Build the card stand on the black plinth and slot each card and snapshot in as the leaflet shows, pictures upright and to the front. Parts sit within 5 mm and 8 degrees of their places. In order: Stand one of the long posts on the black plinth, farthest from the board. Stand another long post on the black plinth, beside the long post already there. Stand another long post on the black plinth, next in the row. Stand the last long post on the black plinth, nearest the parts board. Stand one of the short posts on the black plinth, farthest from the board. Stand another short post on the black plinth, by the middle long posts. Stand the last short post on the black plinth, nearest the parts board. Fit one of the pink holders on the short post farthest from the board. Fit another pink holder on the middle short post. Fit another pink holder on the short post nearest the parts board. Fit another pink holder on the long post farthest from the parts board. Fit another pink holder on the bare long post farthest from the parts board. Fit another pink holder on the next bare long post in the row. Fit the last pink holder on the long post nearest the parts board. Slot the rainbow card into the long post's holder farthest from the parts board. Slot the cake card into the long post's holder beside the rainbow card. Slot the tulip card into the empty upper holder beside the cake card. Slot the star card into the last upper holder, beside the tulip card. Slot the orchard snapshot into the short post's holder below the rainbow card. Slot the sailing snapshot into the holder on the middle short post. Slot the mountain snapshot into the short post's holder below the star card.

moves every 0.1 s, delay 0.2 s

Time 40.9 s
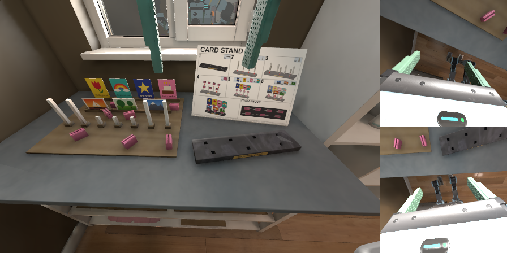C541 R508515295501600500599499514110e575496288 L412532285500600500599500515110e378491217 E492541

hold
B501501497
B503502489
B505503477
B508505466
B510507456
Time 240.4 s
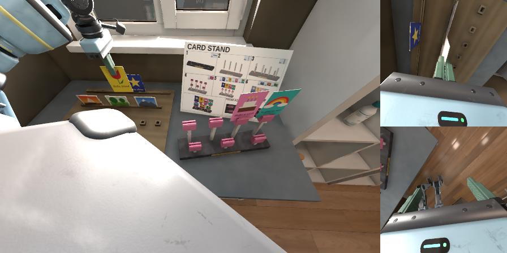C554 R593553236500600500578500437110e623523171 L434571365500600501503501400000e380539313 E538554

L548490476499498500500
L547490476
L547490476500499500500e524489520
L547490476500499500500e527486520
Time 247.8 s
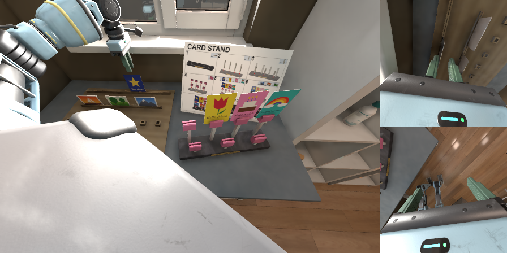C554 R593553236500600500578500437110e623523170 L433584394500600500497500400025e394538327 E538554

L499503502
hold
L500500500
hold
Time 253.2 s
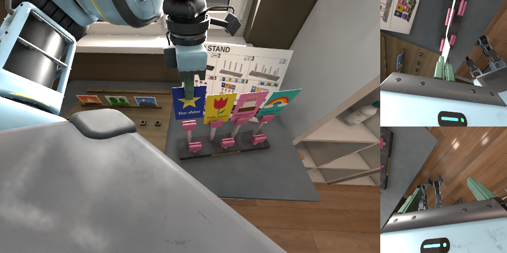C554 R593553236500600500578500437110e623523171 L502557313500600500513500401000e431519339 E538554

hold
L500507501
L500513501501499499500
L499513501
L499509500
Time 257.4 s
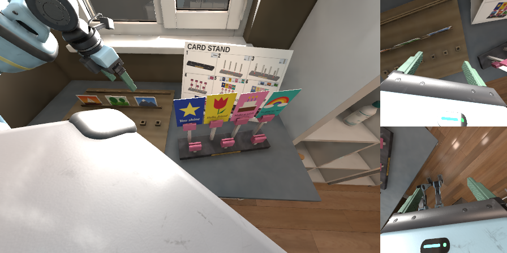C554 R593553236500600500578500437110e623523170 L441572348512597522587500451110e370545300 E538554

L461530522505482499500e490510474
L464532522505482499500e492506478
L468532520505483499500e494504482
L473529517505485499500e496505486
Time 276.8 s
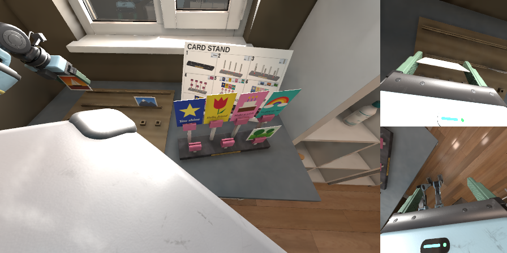C554 R593553236500600500578500437110e623523171 L380581372501591541600501495100e363556277 E538554

L517471495500499500500e502494511
L526468491500498500500e502493511
L533467487499498500500e501483511
L537469484499498500500e499475507
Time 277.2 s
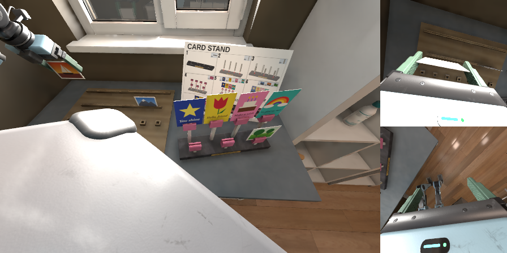C554 R593553236500600500578500437110e623524171 L384567370501591541600501496100e364553282 E538554

Re500499498 L540471481499498500500e500472505
L540474479499498500500e501474506
L541476478499498500500e503475509
L542477478500498499500e504475509
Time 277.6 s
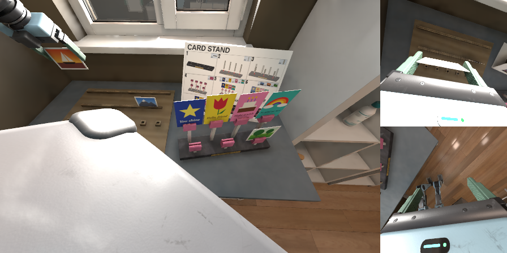C554 R593553236500600501578500437110e623523170 L399554363499591540600501499100e364544285 E538554

L543481476500498499500e507475512
L543483475499498500500e508480517
L542485476e512481522
L541487477499499500500e515487528
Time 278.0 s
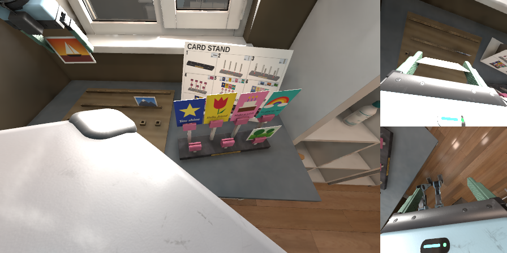C554 R593553236500600500578500437110e623523170 L418544353498592540600501503100e366533290 E538554

L533491481e516497530
L522495487500499499500e514503525
L516496491e510499516
L515497491e508491509
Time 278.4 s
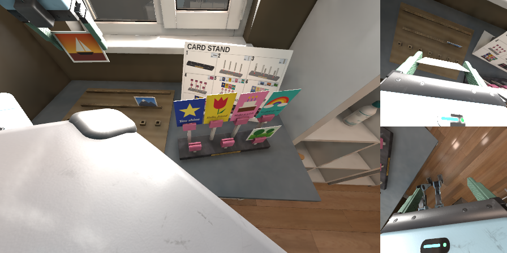C554 R593553236500600500578500437110e623523171 L434538343497592539600501505100e372528301 E538554

L515497491499499500500e506486505
L516496491e503474495
L524496486500499500500e504453483
L533495480e511440479
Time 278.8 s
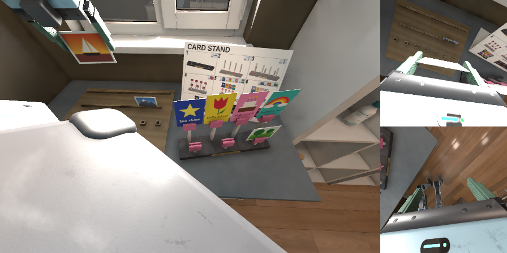C554 R593553236501600500578500437110e623523170 L441537339497592539600501506100e376525306 E538554

L540495476500499499500
L544497474500498499500
L546500473499498499500
L547502473499498499500e541455495
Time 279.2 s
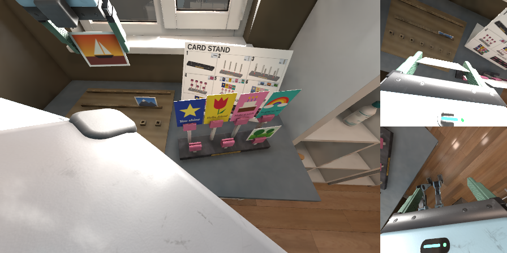C554 R593553236501600500578500437110e623523171 L454536331496592539600501508100e381501298 E538554

L536502479e533471499
L517502490e515487499
L503500498
hold
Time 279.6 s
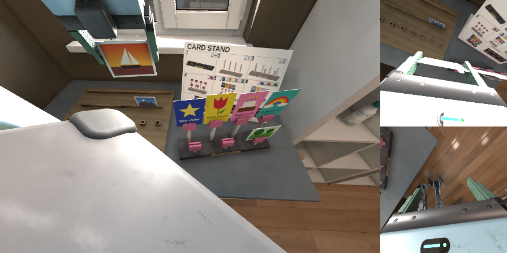C554 R593553236500600500578500437110e623523171 L472536319494592538599502511100e398481295 E538554

hold
hold
hold
Le499507510
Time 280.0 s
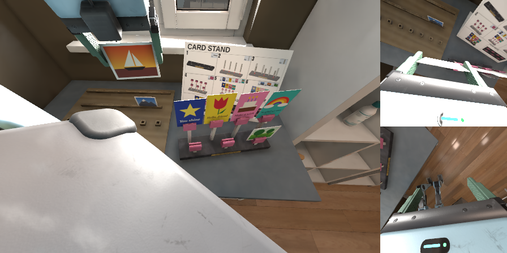C554 R593553236500600500578500437110e623523170 L473536319495593538599500511100e398480295 E538554

Le499514520
Le500516523
Le501515522
Le502515520
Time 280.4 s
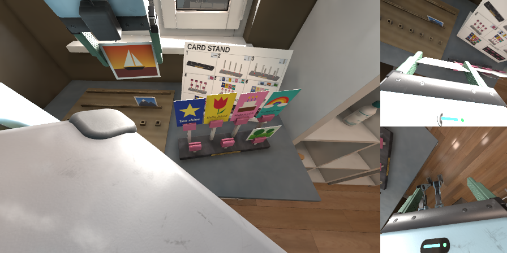C554 R593553236500600500578500437110e623523170 L473536319495593538599500511100e398483299 E538554

Le503514519
L506501497e509507515
L524504488500499500500e526484505
L540508479e543467497
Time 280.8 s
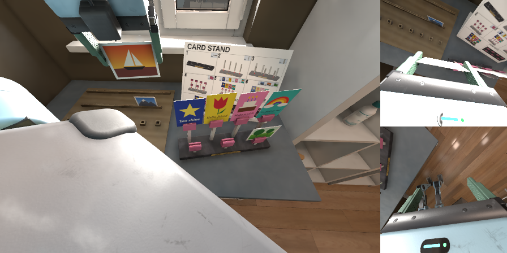C554 R593553236500600500578500437110e623523170 L473536319495593538599500511100e399490308 E538554

L547511475e552467497
L547514476e556481507
L546517479e560494517
L541518483e557505522
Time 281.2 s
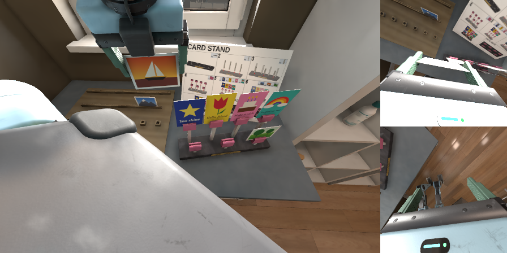C554 R593553236500600500578500437110e623523171 L487539311494592538599501513100e415479309 E538554

L529514488e542515524
L517509493e530526528
L511508496e529540536
L508506499e527543534
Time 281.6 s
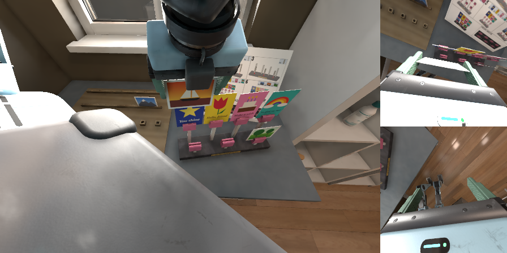C554 R593553236500600500578500437110e623523170 L503546303495593537599501512100e439480317 E538554

Le515526519
L501501500500500500500
hold
hold
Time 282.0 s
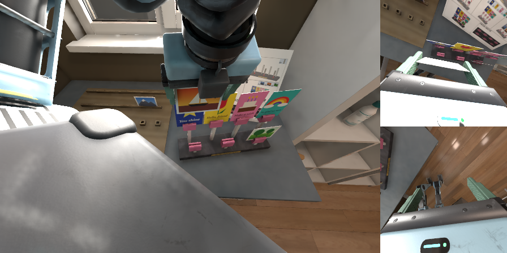C554 R593553236500600500578500437110e623523170 L507548302495593537599500513100e449495329 E538554

hold
hold
B499497499
B496493498
